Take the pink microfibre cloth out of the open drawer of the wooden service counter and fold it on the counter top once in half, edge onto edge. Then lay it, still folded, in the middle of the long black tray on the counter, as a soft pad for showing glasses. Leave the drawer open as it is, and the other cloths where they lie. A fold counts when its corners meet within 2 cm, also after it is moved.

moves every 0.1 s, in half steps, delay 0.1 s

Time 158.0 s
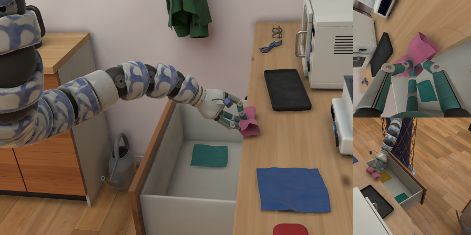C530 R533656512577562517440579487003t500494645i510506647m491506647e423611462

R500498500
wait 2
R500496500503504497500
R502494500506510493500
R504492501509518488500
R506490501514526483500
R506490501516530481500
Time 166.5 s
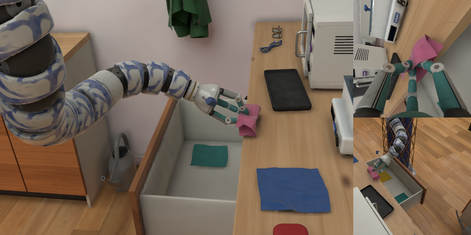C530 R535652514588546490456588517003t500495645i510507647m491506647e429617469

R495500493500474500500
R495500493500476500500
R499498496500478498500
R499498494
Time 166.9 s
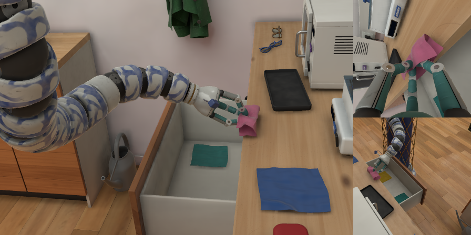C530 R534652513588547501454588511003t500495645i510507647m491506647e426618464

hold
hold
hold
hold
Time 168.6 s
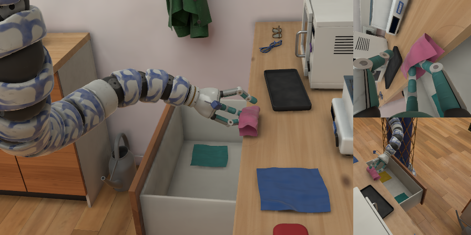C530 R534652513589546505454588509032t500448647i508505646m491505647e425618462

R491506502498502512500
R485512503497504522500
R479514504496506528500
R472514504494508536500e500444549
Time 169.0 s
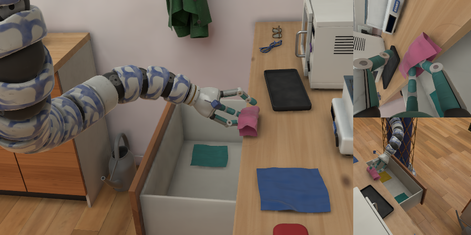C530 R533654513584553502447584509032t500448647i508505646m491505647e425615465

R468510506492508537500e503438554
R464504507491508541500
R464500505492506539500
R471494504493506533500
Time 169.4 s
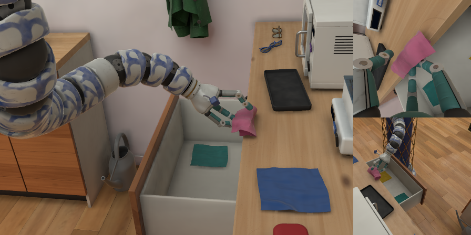C530 R528656513573569497432572508032t500448647i508505646m491505647e426606473

R476492505497504526500
R485492503497504516500
hold
R496496501499500504500
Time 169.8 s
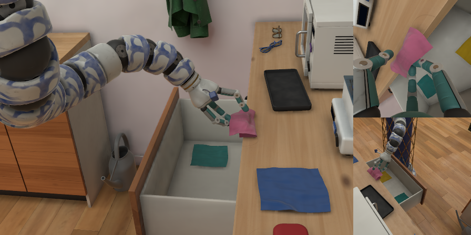C530 R525655514564576494424565508032t500448647i508505646m491505647e427601477

hold
hold
hold
R510498502
R520500502
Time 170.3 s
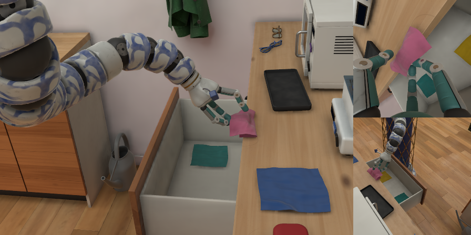C530 R525655514564577494424564508032t500448647i508505646m491505647e427601477

R530500504
R532500505
R524500503
hold
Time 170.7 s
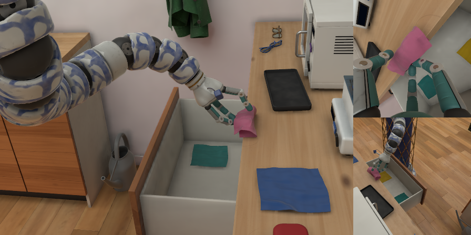C530 R529655515564577494424564508032t500448647i508505646m491505647e432601478

hold
hold
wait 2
R487500501501504504500
R477504503500506508500
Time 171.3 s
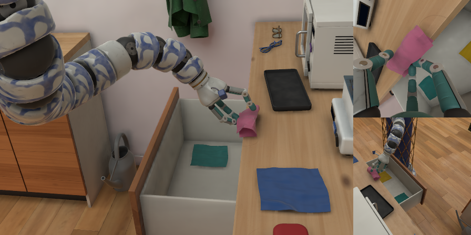C530 R530656515564577494424564508032t500448647i508505646m491505647e433601478

R468510506501506513500
R468514506501506515500
R476510505
hold
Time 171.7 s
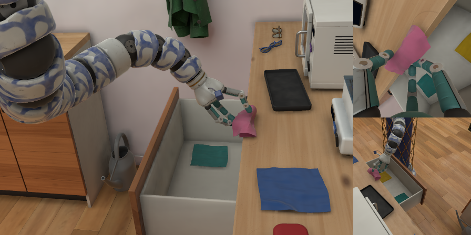C530 R526657515559581493420559510032t500448647i508505646m491505647e432599480

R492502500499502504500
R496500499
hold
hold
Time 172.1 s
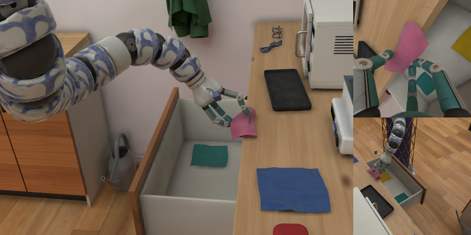C530 R525658516557582492419557511032t500448647i508505646m491505647e433599480

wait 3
R498500498
hold
hold
R498502491502496500500
R499506485502492500500
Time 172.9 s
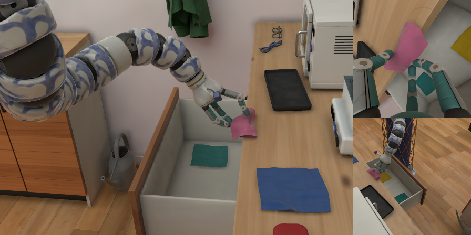C530 R525658515557582492419557511032t500448647i508505646m491505647e433599480

R506504483
R513500486500494498500
R522492492
R526490495
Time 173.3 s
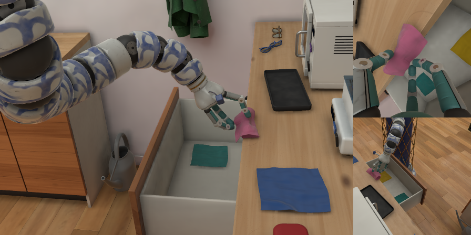C530 R527659513557582494418557509032t500448647i508505646m491505647e433600478

R527488498
R525490499
R516492499
hold
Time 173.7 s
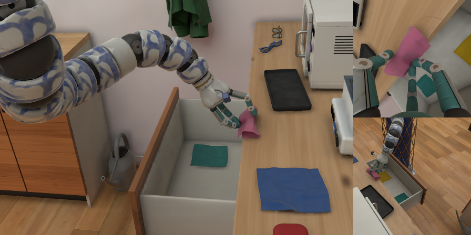C530 R531657513557582494419558508032t500448647i508505646m491505647e436599479

hold
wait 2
R494490501
R489482502
R481476504
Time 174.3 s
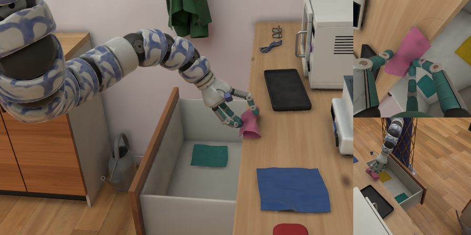C530 R531657513557582495419558508032t500448647i508505646m491505647e436599479

R474476509
R469480510
R469486512
R476490507
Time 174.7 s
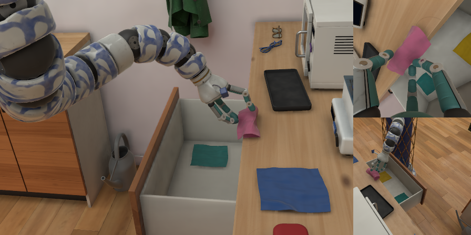C530 R528654514557582495419557508032t500448647i508505646m491505647e432597479

hold
hold
hold
hold
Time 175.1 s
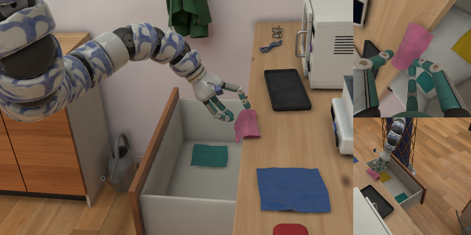C530 R526653515557582495419558508032t500448647i508505646m491505647e431597480

R492508498499502494500
R486518497499502487500
R476534497497502475500e459546473
R470548496495502464500
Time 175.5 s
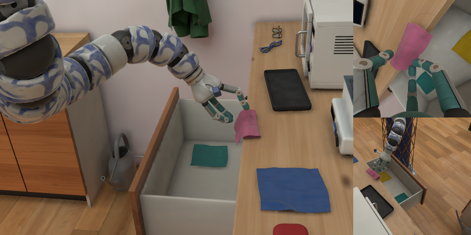C530 R525655514561579493422562509032t500448647i508505646m491505647e429600478

R474560499495500458500
R482566500495500456500
R492564500495500458500
R502556498496500462500
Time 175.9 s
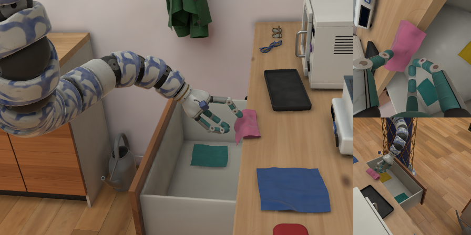C530 R522664514577563491437577507032t500448647i508505646m491505647e424613471

R517542496498500471500
R532524493
R540510492
R545496491
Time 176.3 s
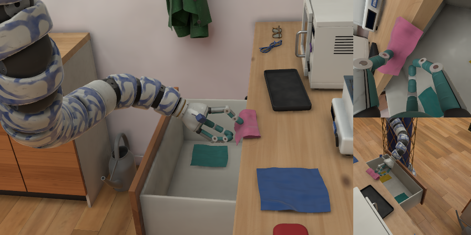C530 R526669513584553490447585506032t500448647i508505646m491505647e427620468

R534478493500500500500
R519466496
R505460497501500506500
R498460500501500515500
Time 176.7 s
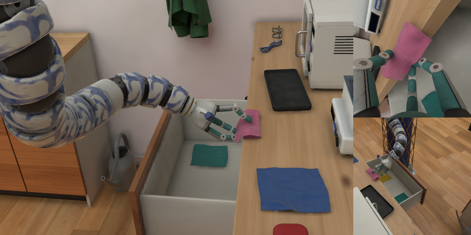C530 R530665513584554490447584507032t500448647i508505646m491505647e429619469

R496460499503500525500
R500458500504500531500
R500460500506500532500
R500468500504500528500e507440532
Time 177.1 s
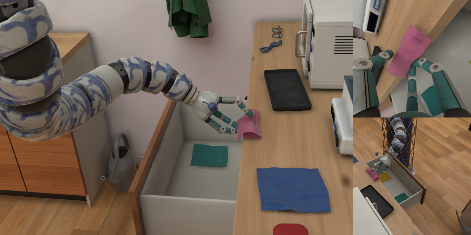C530 R530660512575565491435576508032t500448647i508505646m491505647e429611472

R498480502
hold
hold
hold
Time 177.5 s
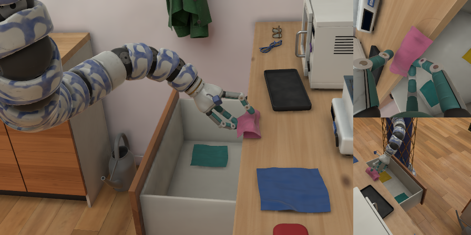C530 R530658513570571492430571509032t500448647i508505646m491505647e430606475

hold
R496508501499500494500
R494522501498500489500
R492534500497500483500
R494540501496500481500
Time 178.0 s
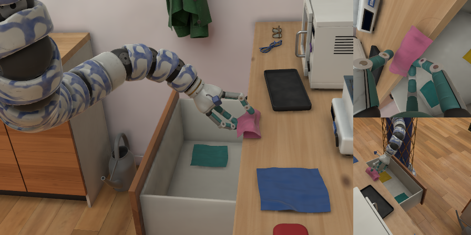C530 R529659513572569491432573508032t500448647i508505646m491505647e429609474

R500534498497500483500
R507526497499500487500
hold
hold
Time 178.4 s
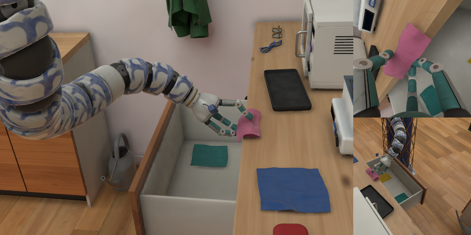C530 R530664513578562490438578507032t500448647i508505646m491505647e430614471

hold
hold
hold
R498496500501500504500
R498492500502500511500
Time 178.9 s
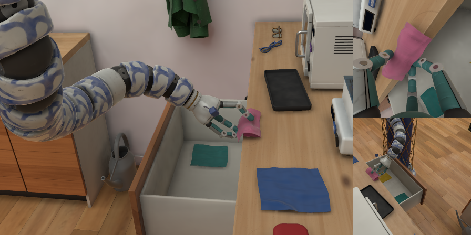C530 R530665513578562490439579508032t500448647i508505646m491505647e430614471

R496484501502500521500
R493478503504498529500
R495474503505498536500
R498474502504498538500
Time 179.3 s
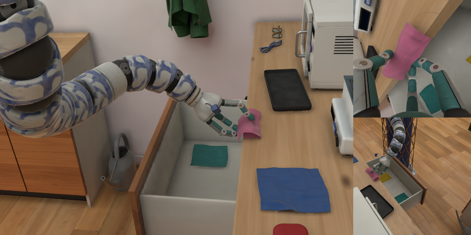C530 R530663512571570491431572508032t500448647i508505646m491505647e431608474

R500478502504500531500
R500480502503500525500
hold
hold
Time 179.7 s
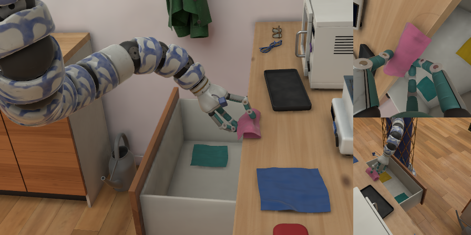C530 R530660513559581493420559509032t500448647i508505646m491505647e435601478

hold
hold
hold
Rt500520500
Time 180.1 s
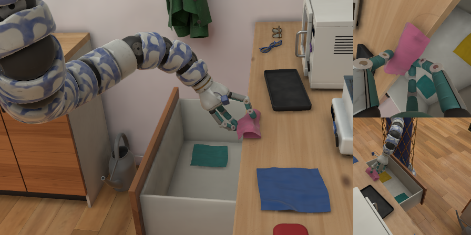C530 R530660513557582493419557509032t500448647i508505646m491505647e435600479

Rt500510504
Rt500512503
Rt500514501
Rt500518499
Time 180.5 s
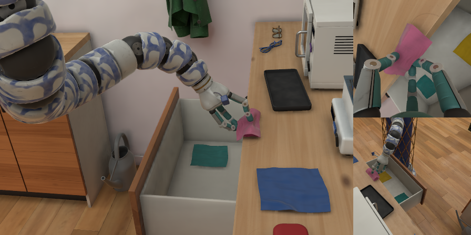C530 R530660513557582493419557509020t500466650i508505646m491505647e435601479

Rt500518498
Rt500518496
Rt500518495
Rt500514496
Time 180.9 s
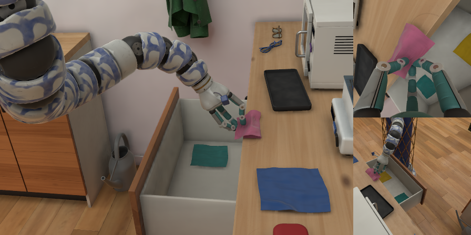C530 R530660513557582493419557509004t500490646i508505646m491505647e435601479

hold
Ri500499500
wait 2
R502480498500502500500
R509462496502504502500
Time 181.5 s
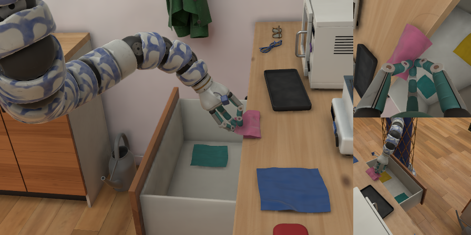C530 R530660513557582493419557509003t500494646i509507647m492507647e435600479

R532448494502508511500
R553448489504510519500
R575458485506512530500
R585468483506512538500
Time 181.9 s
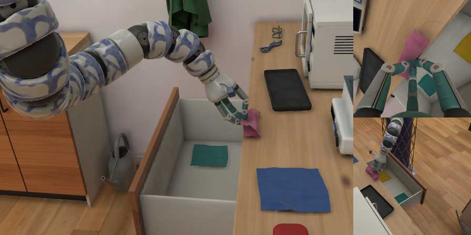C530 R536653512550586492415551514003t500494646i509507647m492507647e444595482

R587482486509512545500
R579496484510512549500
R572504487512512548500
R570508486512510548500
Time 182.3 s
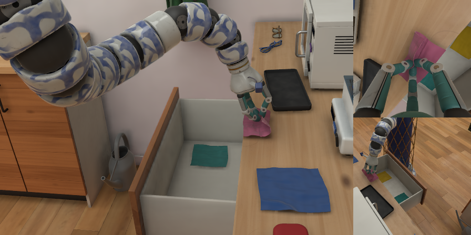C530 R548652510529596493407529522003t500494646i509507647m492507647e469587484

R560518486511508545500
R556522487512504539500
R533530489510502531500
R508526493
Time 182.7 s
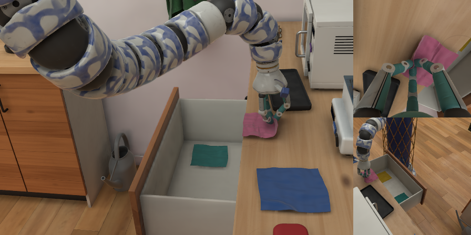C530 R556656508507600498404508525003t500494646i509507647m492507647e493583478

R485520501
R471510504
R472504504
hold
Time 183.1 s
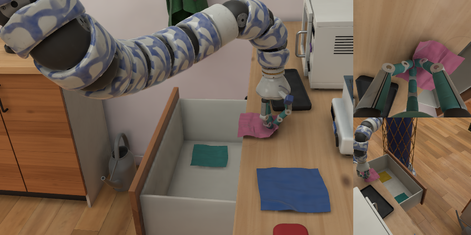C530 R554658509503600499403503526003t500494645i509507647m491507647e493584477

hold
hold
R496500501
Rt500499500
Rt500490498
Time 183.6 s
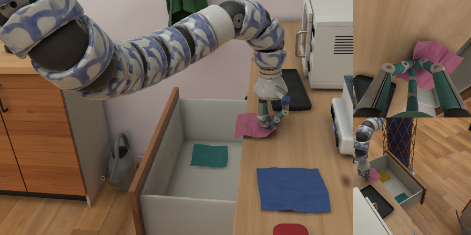C530 R553658509503600500403503526004t500493646i509507647m491506647e492584477

Rt500488500
Rt500485502
Rt500481503
Rt500481502
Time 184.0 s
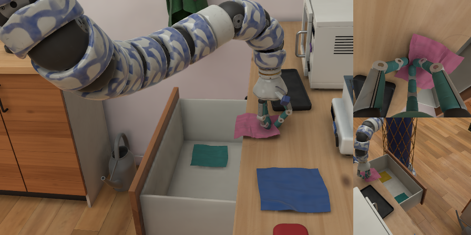C530 R553658509503600499403503526014t500475647i509505647m491505647e492584477

Rt500482501
Rt500482500
R498498502t500485499
hold
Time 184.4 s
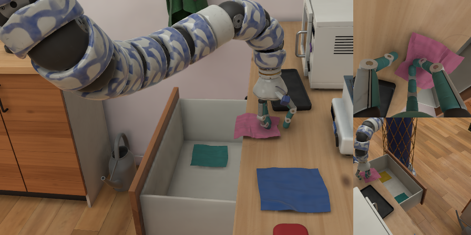C530 R553658509503600499403503526030t500452648i509505647m491505647e492584477

hold
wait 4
R498496502
R497496503
hold
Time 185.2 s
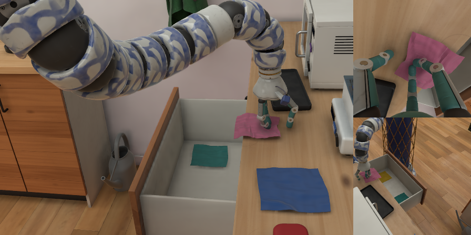C530 R553658509503600499403503526032t500448647i509505647m491505647e492584477

hold
hold
R498496500
R496484501497500495500
R489470502497498487500
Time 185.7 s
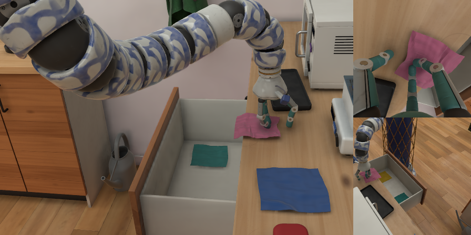C530 R553658509504600499403504526032t500448647i509505647m491505647e492584477

R470462508495496476500
R446462513493494468500e366500543
R423472516489494463500e335508545
R404484518488494461500e321518536
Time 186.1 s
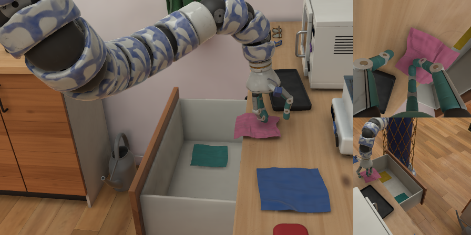C530 R548652511517598497404517523032t500448647i509505647m492505647e476584483

R396492517486494458500e315528524
R391496520487494456500
R391498520488494459500
R412496520491496463500
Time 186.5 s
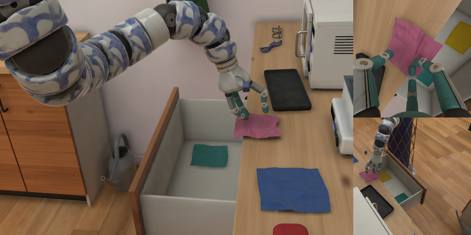C530 R533651513538592493410539519032t500448647i509505647m492505647e449588486

R432500512493496474500
R459500510496498483500
hold
hold
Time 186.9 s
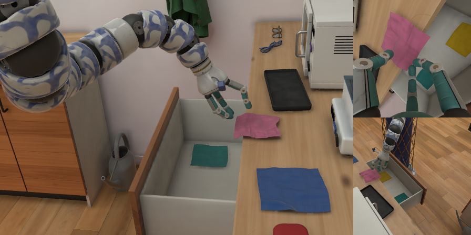C530 R525651515548587491415549516032t500448647i509505647m492505647e436591484

hold
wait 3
R498498498
R499500496
hold
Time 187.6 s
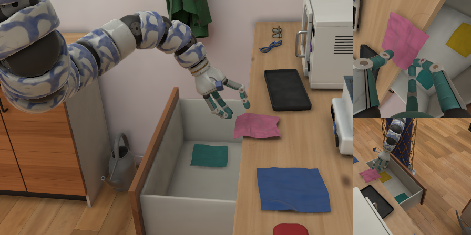C530 R525651515549587491415550516032t500448647i509505647m492505647e436592484

hold
hold
hold
R494508499497500493500
R492520498497498487500
